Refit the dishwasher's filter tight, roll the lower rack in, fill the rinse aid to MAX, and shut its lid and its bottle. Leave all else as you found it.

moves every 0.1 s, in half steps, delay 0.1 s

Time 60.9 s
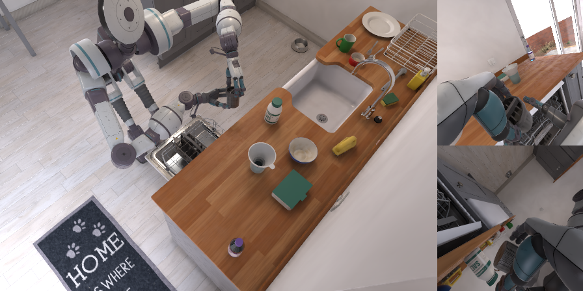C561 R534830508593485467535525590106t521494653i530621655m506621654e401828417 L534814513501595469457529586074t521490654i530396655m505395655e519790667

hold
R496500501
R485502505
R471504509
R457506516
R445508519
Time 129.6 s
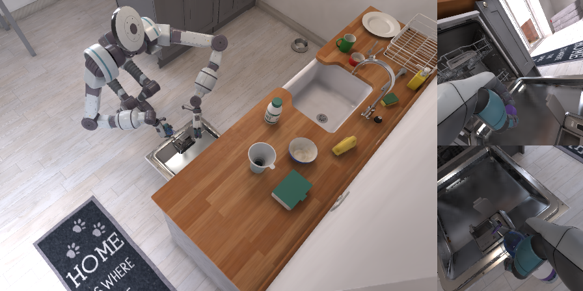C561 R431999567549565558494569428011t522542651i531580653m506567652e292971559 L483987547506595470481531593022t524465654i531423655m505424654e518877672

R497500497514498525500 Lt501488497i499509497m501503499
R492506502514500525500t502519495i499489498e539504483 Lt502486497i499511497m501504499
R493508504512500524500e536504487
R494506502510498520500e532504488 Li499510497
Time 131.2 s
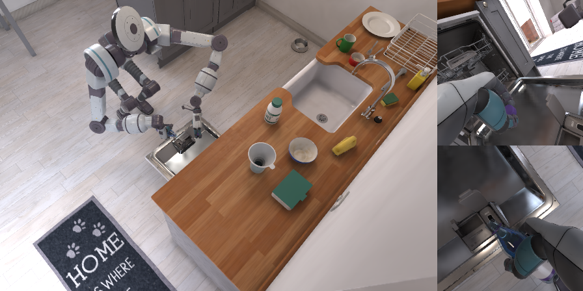C561 R428999567532566568476575439011t521542651i530580653m506567652e304973555 L483987547506595470481531593020t524464653i531423654m505424654e518877672

Lt501484496i499511496
Lt501485497
Lm501504499
R499498498 Lt501486496i499510497m501503499
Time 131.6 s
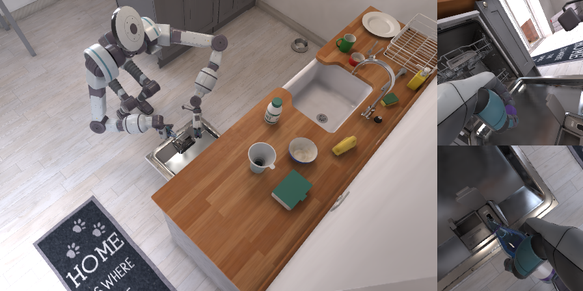C561 R428999568531566569475576440011t521542651i530580653m506567652e305973555 L483987547506595470481531593020t524465654i531424654m505425654e518877672

Lt501487497i499508498
Lt501489497i499507498m500502499
R500498500501500502500 Lt501491498i499506498
R500498500501500504500 Lm500502499
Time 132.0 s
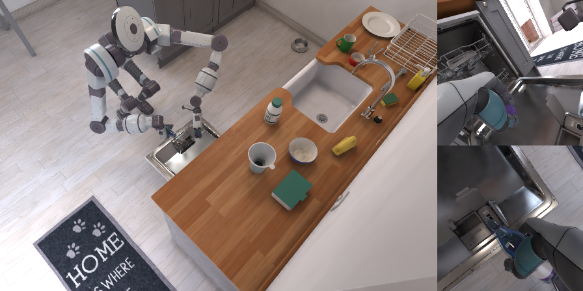C561 R428999568531566569475576440011t521542651i530580653m506567652e305973555 L483987547506595470481531593021t524465654i530423655m505424654e518877672

R500498500504500505500 Lt500492498i500507498
Lt500491498i500508498
Lt500490498i500509498
Lt501489497m501503499
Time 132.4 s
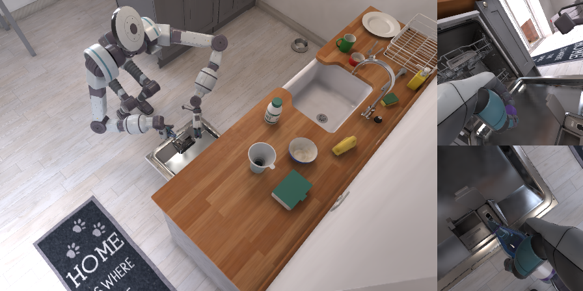C561 R428999568530565570473576441011t521542651i530580653m506567652e306973555 L483987547506595470481531593021t524465654i531423655m505424654e518877672

hold
Lt501490498i499507498
Lt501491498
hold
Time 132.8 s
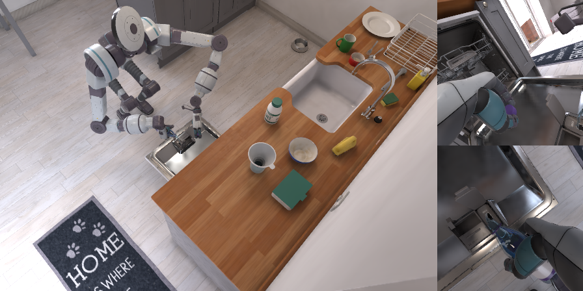C561 R428999568530565570473576441011t521542651i530580653m506567652e306973555 L483987547506595470481531593021t524465654i531423655m506424654e518877672

R494498502499500503500 Lm500502499
R487498506501500504500
R486498509501500504500
R492498507
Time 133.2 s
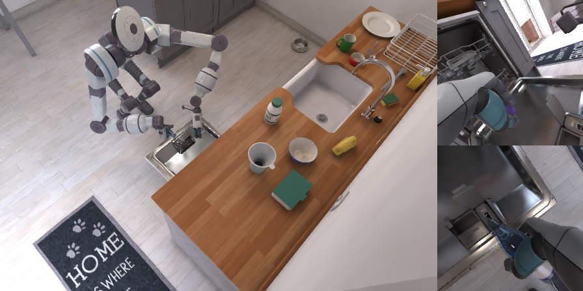C561 R426999569529565571472576442011t521542651i530580653m506567652e305973555 L483987547506595470481531593021t524465654i530423655m506424654e518877672

R497498503
hold
hold
hold
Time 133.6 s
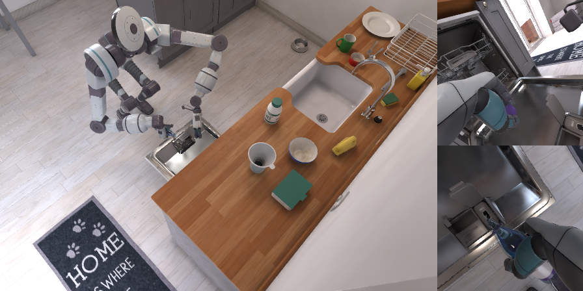C561 R425999569528565571472576442011t521542651i530580653m506567652e305973555 L483987547506595470481531593021t524465654i530423655m506424654e518877672

hold
R498498501501500502500
R494498502
R496498501501500502500
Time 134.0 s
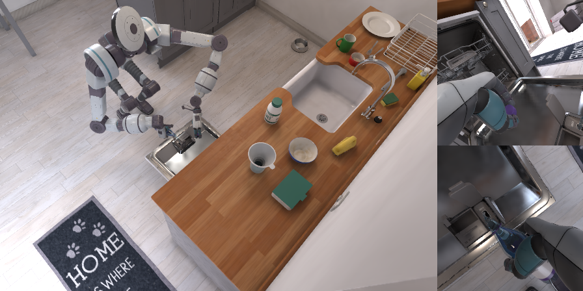C561 R425999569528565571471576442011t521542651i530580653m506567652e305973555 L483987547506595470481531593021t524465654i530423655m506424654e518877672

hold
R500498500
hold
hold
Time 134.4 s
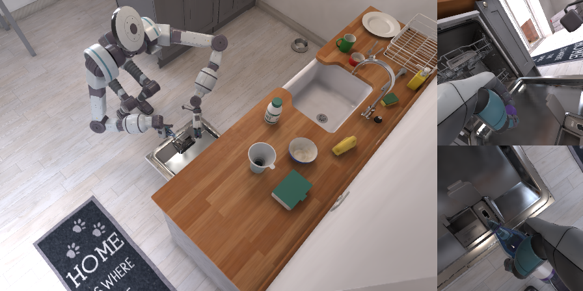C561 R425999570528565571471576442011t521542651i530580653m506567652e304973556 L483987547506595470481531593021t524465654i530423655m506424654e518877672

hold
hold
R500498500501500502500
R500498500501500504500
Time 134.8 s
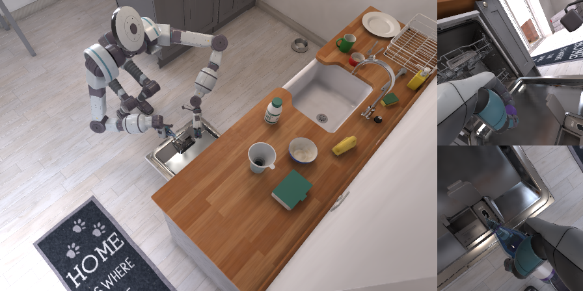C561 R425999570528565571471576442011t521542651i530580653m506567652e304973556 L483987547506595470481531593021t524465654i530423655m506424654e518877672

hold
hold
hold
hold
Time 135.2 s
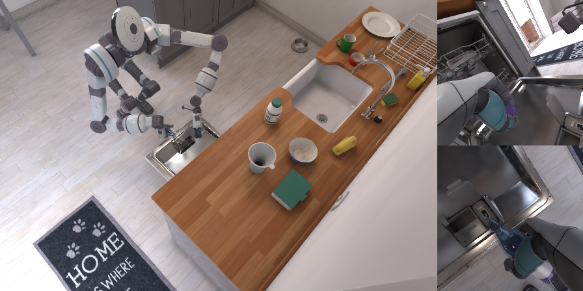C561 R425999570527564572470576443011t521542651i530580653m506567652e305973556 L483987547506595470481531593021t524465654i530423655m506424654e518877672

hold
R496500501
R493498504501500502500
hold
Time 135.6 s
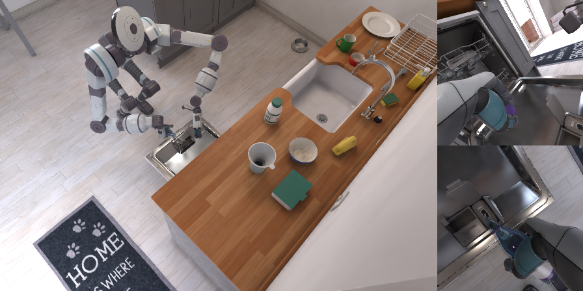C561 R424999570527564572470576443011t521542651i530580653m506567652e305973556 L483987547506595470481531593021t524465654i530423655m506424654e518877672

R498498501
hold
hold
hold
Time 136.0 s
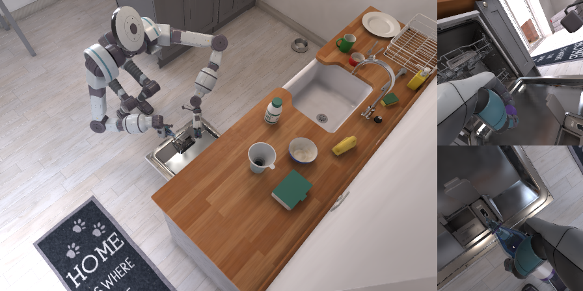C561 R424999570527564572470576443011t521542651i530580653m506567652e305973556 L483987547506595470481531593021t524465654i530423655m506424654e518877672

hold
hold
hold
hold
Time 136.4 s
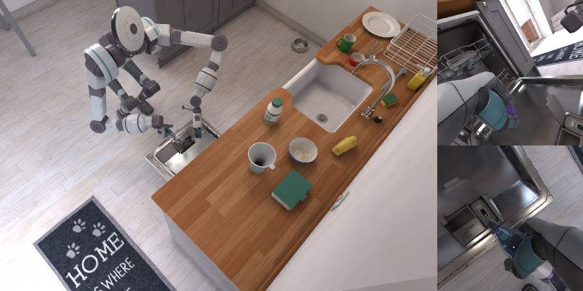C561 R424999570527564572470576443011t521542651i530580653m506567652e305973556 L483987547506595470481531593021t524465654i530423655m506424654e518877672

R500498500501500502500
hold
R500498500501500502500
hold
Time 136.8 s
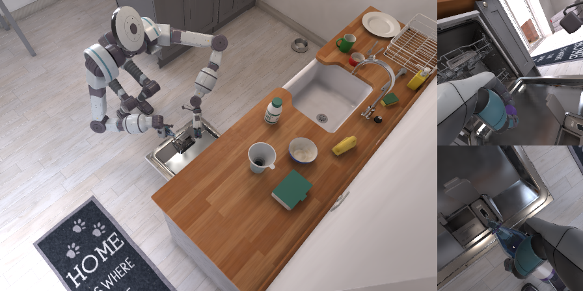C561 R424999570526564572469576443011t521542651i530580653m506567652e305973556 L483987547506595470481531593021t524465654i530423655m506424654e518877672

hold
hold
hold
hold
